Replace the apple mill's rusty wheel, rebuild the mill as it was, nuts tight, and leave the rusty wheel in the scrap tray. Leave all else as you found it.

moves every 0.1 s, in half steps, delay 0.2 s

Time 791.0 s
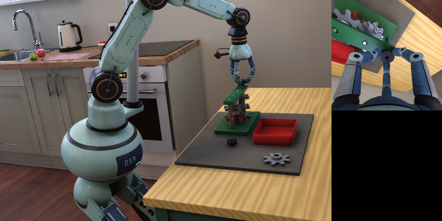C518 R567607632500600500538500592030t500478647i520512647m480511647e489511610

R500498500500388500500
R500500500500388500500
R500500500500388500500
R500500500500388500500
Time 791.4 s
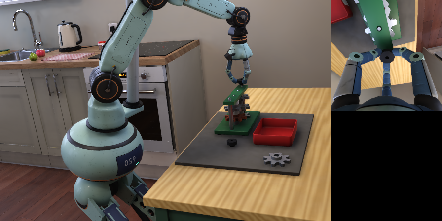C518 R567606632500600500456500590030t500478646i520511647m480511647e489511610

R498500499501388498500
R498498499501394498500
R500498500500434500500
R500500500500476500500
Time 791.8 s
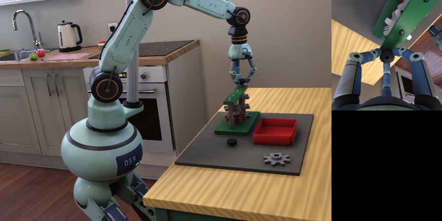C518 R567606632500600500404500528030t500478646i520511647m480511647e489511610

Rt500510496i487492494m514494494
Rt500508497i489494495m511495495
R500496500
R500484500
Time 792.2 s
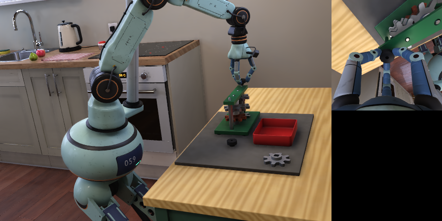C518 R567606632500600500400500498030t500478646i520511647m480512647e489511610

R502470501500506500500
R513462509500540500500
R527464518500576500500
R535480523499596502500
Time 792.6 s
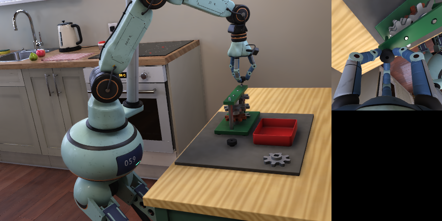C518 R567603632500600500400500500030t500478647i521511647m480512647e488510610

R537496524499604502500t500509496i487493494m512494494
R537514524500608500500t500510496i486492494m514493494
R537530524500610500500t500511495i485492493m514493493
R537550524500610500500
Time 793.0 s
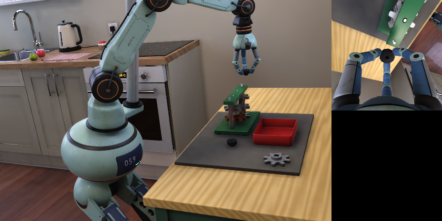C518 R573598636499600500421499562030t500478647i521511647m480512646e493514613

R538564523500608500500
R538572523500608500500
R537574524498608499500
R537572524498608499500
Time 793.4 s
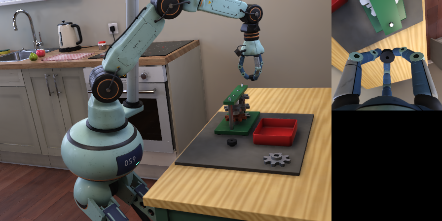C518 R582608641499600500492500600030t500479646i521512647m480512646e502523617

R537572524501608498500
R538580523501606498500
R534582520500596500500
R522580514500566500500
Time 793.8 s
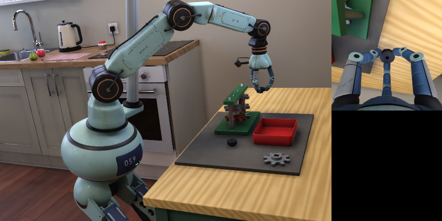C518 R590624647499600500567501574030t500479646i521512647m480512646e511535622

R510570507499534497500
R503548502499514497500
R500526500t500508497i487494494m512493495
R500512500t500506498i489495496m510495496
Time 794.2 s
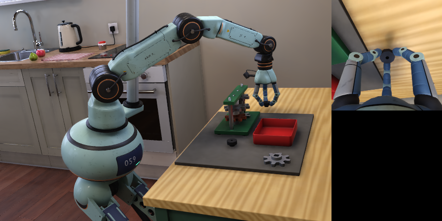C518 R595641650499600500595501532030t500479646i521512647m480512646e517548625

Ri488495495
R500500500i489495495
hold
Rt500505498i492496497m508496497
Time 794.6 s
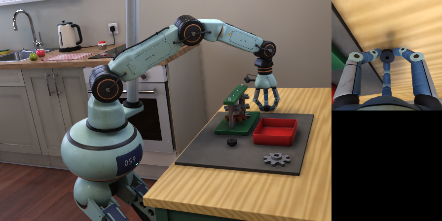C518 R595645650500600500595500531030t500478647i520512647m480512646e518549625

Rt500502499i497499499m503499499
R500500500500502500500t500499500i501501500m499501500
Rt500497500i503502500m497502500
R500496500t500495500i504502500m496502500
R500482500t500483500i514508500m486508500
R498462499500498500500t500481500i515508500m485508500
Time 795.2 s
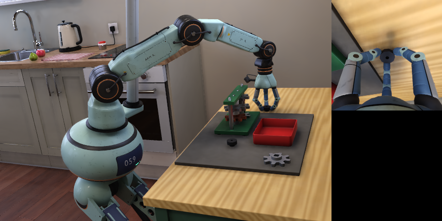C518 R595645650500600500595500530034t500476647i522513647m478513647e518549625

R494436494500500500500t500486500i511506500
R491416489500506500500
R483408482500510500500
R478406476500512500500
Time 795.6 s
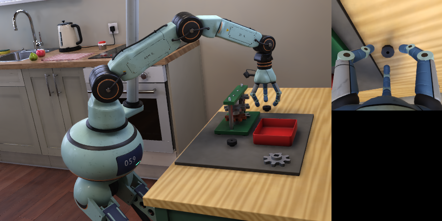C518 R594637649500600500595500530067t500458647i536521647m464521647e516545625

R473402468502516501500
R470406466501518503500
R464412460499522502500
R457426450499528502500
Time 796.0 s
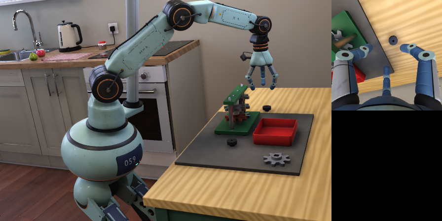C518 R590616644500600500598500521071t500456647i537521647m462522647e509532620

R444456436499534502500
R436484426500538500500
R432500421500540500500
R430506420499542502500
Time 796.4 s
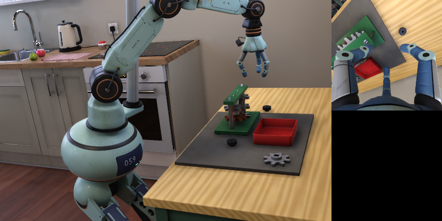C518 R580601633500600500600500500071t500456647i537521647m462522647e498518613

R434514425501540503500
R440520434499536502500
R459524454499526502500
R479522477499514502500
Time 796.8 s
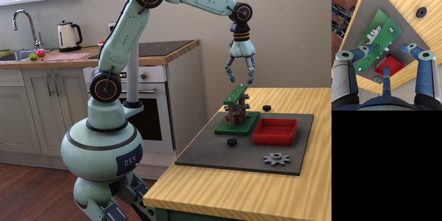C518 R565602617500600500596500470071t500456647i537521647m462522647e485508604

R492514490
hold
hold
hold
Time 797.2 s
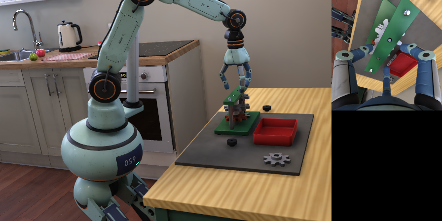C518 R559606610500600500591500458071t500456647i537521647m462522647e481506602

R502516501
R502530501
R500532500
R500524500
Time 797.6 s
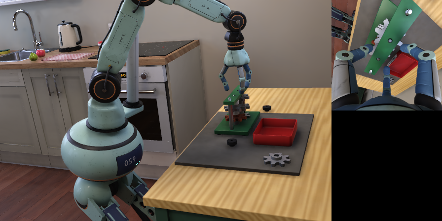C518 R559608610499600500591501458071t500456647i537521647m462522647e482507602

R500514500
hold
hold
hold
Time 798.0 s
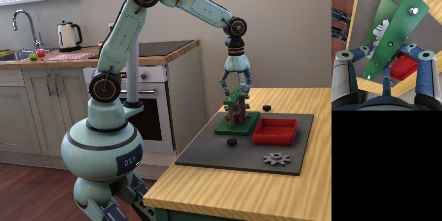C518 R559613610499600500591501458071t500456647i537521647m462522647e484508602

Rt500512500i489494500m510494500
hold
Rt500513500i489494500m511494500
Rt500501499i498499499m502499499
Rt500505497i495495497m505496497
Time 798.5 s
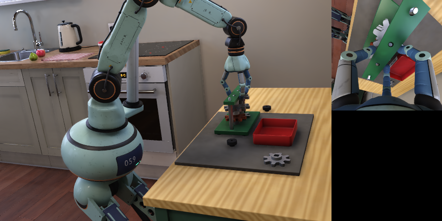C518 R559613610499600500591501458054t500465647i529518647m470518647e484508602

Rt500510496i491492495m509493496
R500492500i491492496
R499480502t500514496i491491496m509492497
R499464502i493492497m506492497
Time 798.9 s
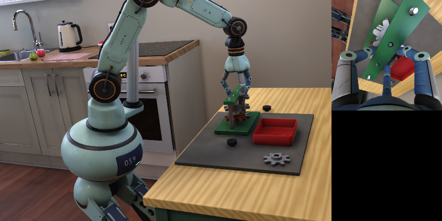C518 R559613610499600500591501458048t500465646i525516645m474517645e484508602

R500450500i494491498m505492498
R494442487500508500500t500513497i495491498m504491498
R482444462500520500500
R468460436500534500500i496490497
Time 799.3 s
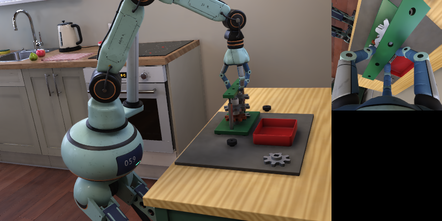C518 R559604610500600500591500458046t500465646i524516645m476516645e481506602

R459482417500546500500
R454496407500552500500t500514496m503491498
R453500401500554500500
R453504404499552502500
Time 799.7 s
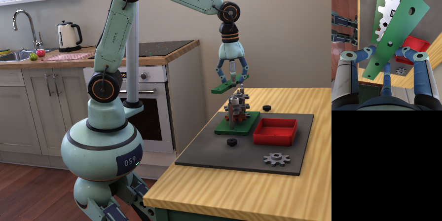C518 R552598595500600500575500434046t500464647i524515645m476515645e472502598

R452510406499552502500t500514496i491494496m508494496
R458528412499550502500
R461550421499544502500
R465568429497540501500i494491497m506493498
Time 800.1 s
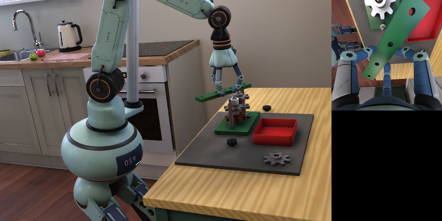C518 R541600575500600501544501410045t500465647i523516645m477516645e465500594

R468576433498538499500
R467578435500536500500
R468576433499536502500i496491497m504492497
R468576436497536501500
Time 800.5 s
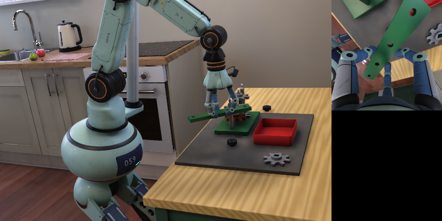C518 R533615559500600501515501401043t500465647i521516644m478516645e468502590

R470580440498534499500
R478576454500526500500i496490498m503492498
R486570471500516500500
R493554486498508499500
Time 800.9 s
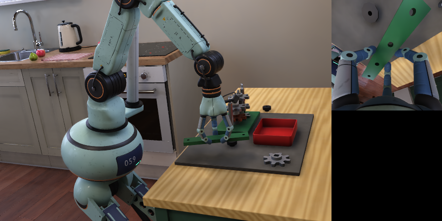C518 R526632546500600501489501401043t500465647i521516644m478516644e474507581

R496532495
R498516499
hold
Ri497490497
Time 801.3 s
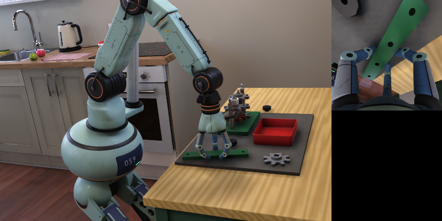C518 R525643543500600500483500401043t500465647i521516645m478516645e480512576

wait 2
R502502501499502502500t500507498i498495499m501496499
Rt500501500i499500500m499500500
R500500500500502500500t500498500i502501500m498501500
R500498500t500495500i504501500m496501500
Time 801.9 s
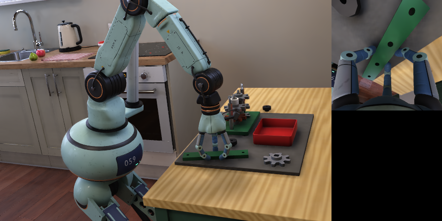C518 R525643543500600500483500401043t500465647i522516645m478516645e480513575

R502484501500500500500t500489500i513505501m488505501
R502466504500496500500t500484499i522509500m480508501
R508444520500488500500t500491500i517507501m484507502
R517428540500480500500i510503500
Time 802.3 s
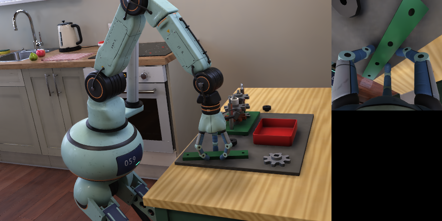C518 R525642543500600500482500402054t500459647i526519646m474518645e479512576

R525426560500470500500
R532430574500464500500i501500500m499500500
R535432581500460500500
R535434581500460500500
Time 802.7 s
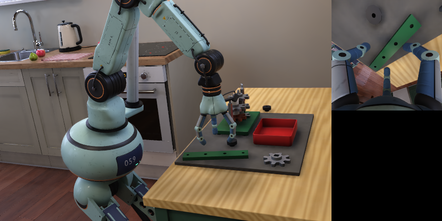C518 R528628551500600500497500400083t500450647i543525646m458525647e473506583

R536434584502460501500m499500500
R536436584502460501500
R536438584502458501500
R536442586503458499500
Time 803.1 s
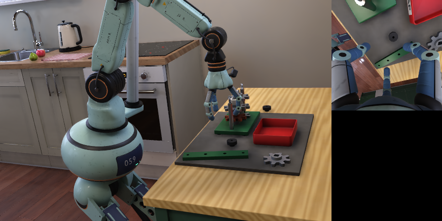C518 R536613569500600499527499404083t500450647i543525646m458525647e468501592

R540462591503454499500
R545480599502450501500
R545494602502450501500
R545500602503450499500
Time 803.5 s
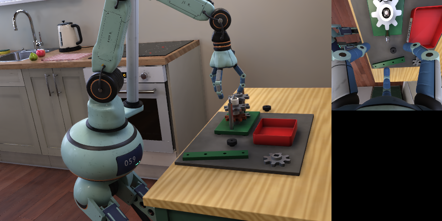C518 R545601588500600500557500418083t500450647i543525646m457525647e467500596

R541504597501452498500
R537506589501458498500
R527512564503470499500
R517518535503482499500
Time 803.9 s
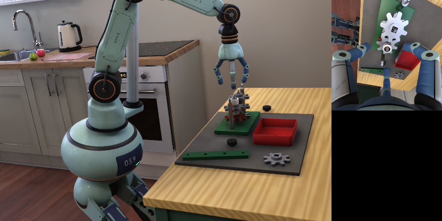C518 R555600610500600499583500444083t500450647i543525646m457525647e475503601

R507512514501492498500
R502504504500498500500
hold
hold
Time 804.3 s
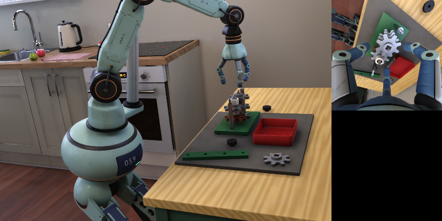C518 R559603619500600500591500458083t500450647i543525646m457525647e480506604

R498518499
R498536499
R501554498
R501562498
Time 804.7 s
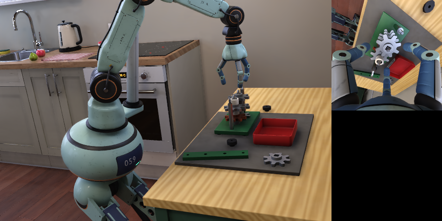C518 R559605619499600500591500458083t500450647i543525646m457525647e481506604

R500552500
R500530500
R498514499
hold
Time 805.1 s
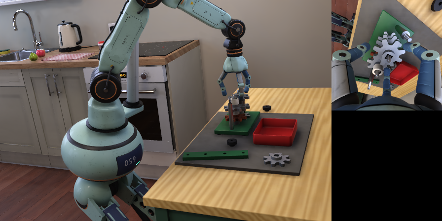C518 R559616619499600500591501458083t500450647i543525646m457525647e486509605

hold
hold
Rt500505500i496497500m504497500
hold
Rt500505500i496497501m504498500
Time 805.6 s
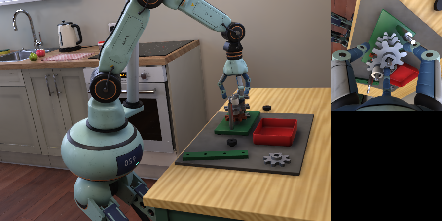C518 R559618619500600500591500458083t500450647i543525646m457525647e486509605

Rt500505500i496498501m505498500
Rt500505500i496498500m505498500
Rt500505500i495498500m504497500
Rt500500499i495498500m504497500
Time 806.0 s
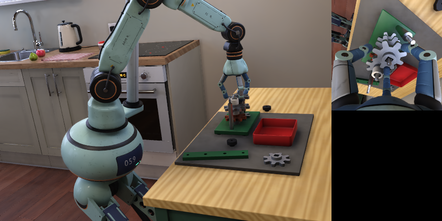C518 R559618619500600500591500458073t500456647i539522647m462522647e486509605

Ri495497500m505497500
R502500501i499499500m501499500
Rt500506500i496497499m504498499
Rt500512498i491494497m509495497
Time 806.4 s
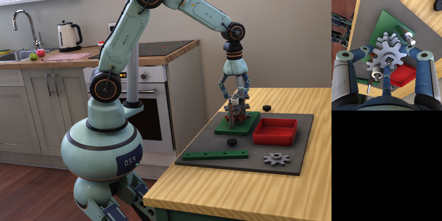C518 R559618619500600500591500458065t500457646i534520647m467519647e486509605

Rt500514498i487491496m513492496
R500498500t500513497
R500490500
R500478500m510491496
R500462500
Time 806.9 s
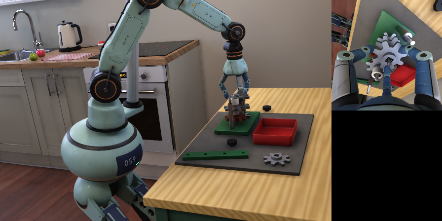C518 R559618619499600500591501458060t500459646i532519646m469519646e486510605

R500452500
R500448500
R504446498
R529450493
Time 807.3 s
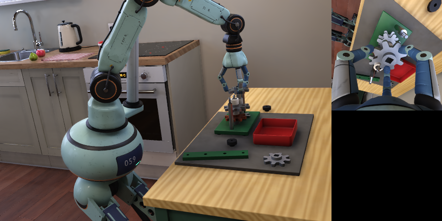C518 R559609619500600500591500458060t500459646i531519646m469518646e483508604

R558460485i489490496m509491497
R584488479
R596520478
R587556481
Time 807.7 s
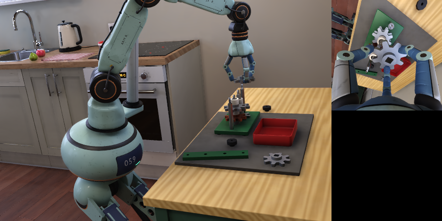C518 R567600617499600500591501458060t500459646i531519646m469518646e484508604

R572580483
R563592484
R560594485i490490497m509490497
R554596488
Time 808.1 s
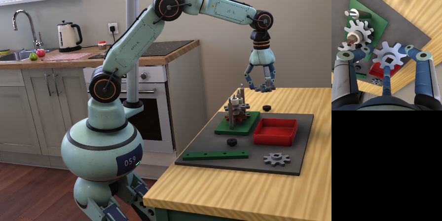C518 R585613612499600500591501458060t500459646i531519646m469518646e501522605

R543596490
R529586493
R517574497i491489496m509491497
R506552499
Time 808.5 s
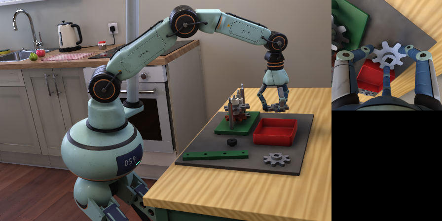C518 R596633610499600500591501458060t500459646i531519646m469518646e514538605

R500530500
R500514500
hold
hold
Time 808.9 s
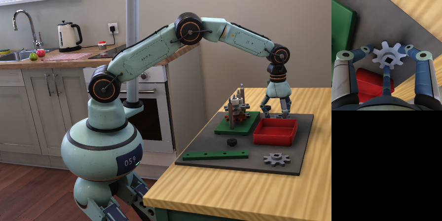C518 R597643609499600500591501458060t500458646i531518646m469518646e518545605

Rt500507499i496495499m504495499
R500502500500502500500t500501500i499500500m500500501
R500500500t500498500i502501500m498501500
R500496500t500496500i504502500m496502500
R500476500t500491500i511506500m488507500
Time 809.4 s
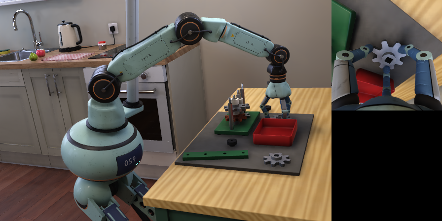C518 R597643609500600500591500458061t500457647i532518646m469518646e518545605

R498452499500498500500t500491500i512507500m487508500
R487434498t500497500i508505500m492505500
R475424498t500501500i503502500
R460422495
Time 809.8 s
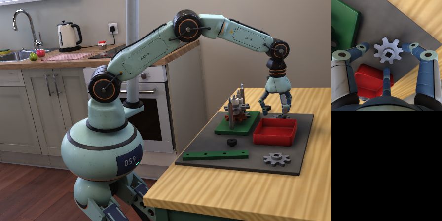C518 R596636609500600500591500458084t500448647i542524646m457524646e516542605

R450422493i499500500m501500500
R444422494t500501500
R441422495
R438426492
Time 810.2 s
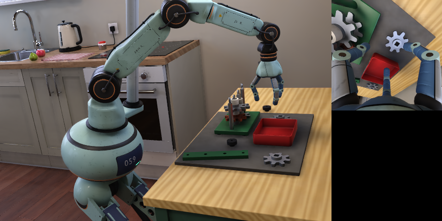C518 R587619608500600500591500458084t500450647i543525646m457525646e507529604

R430434490
R418452489
R411472489
R411488489
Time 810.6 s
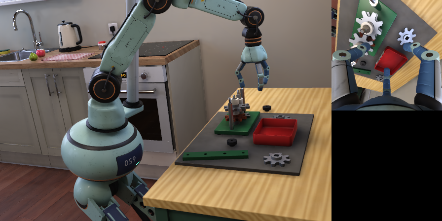C518 R573604607500600500591500458084t500450647i543525646m457525646e493514602

R420498490
R445506492
R471512497
R488510499
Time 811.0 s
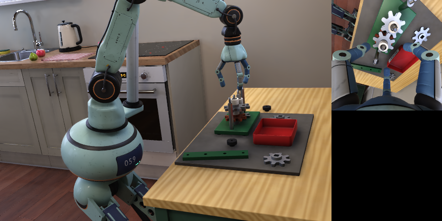C518 R555602605500600500591500458084t500450647i543525646m457525646e476504600

hold
hold
hold
R501514498
R500530500
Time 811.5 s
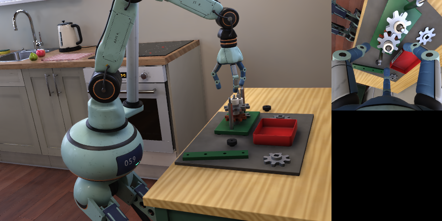C518 R552603604500600500591500458084t500450647i543525646m457525646e474503600

R502548501
R500562500
R500566500
R500560500
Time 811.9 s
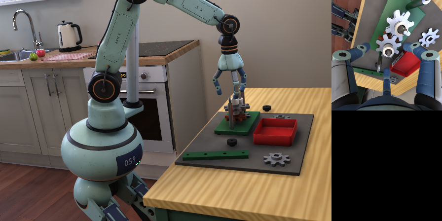C518 R552611605499600500591500458084t500450647i543525646m457525646e477504600

R500542500
R500524500
R500510500
R500504500
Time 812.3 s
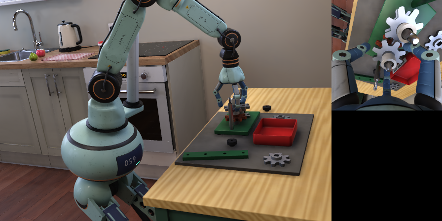C518 R552622604499600500591500458084t500450647i543525646m457525646e482507600

hold
hold
Rt500505500i496497500m504497500
hold
Rt500505500i496497500m504497500
